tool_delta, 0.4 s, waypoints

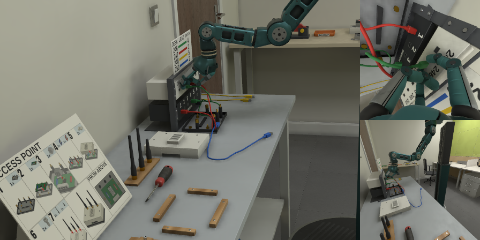R -16 601 2047, -60 77 24, -71 -64 29, 35, tips 0 29 105, 21 12 152, -21 12 152. Base. Camera 1556, -3 34 94, 100 8 0

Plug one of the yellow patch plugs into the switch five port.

R499502483500499501499t500500501i499500501m501500499 B500500500
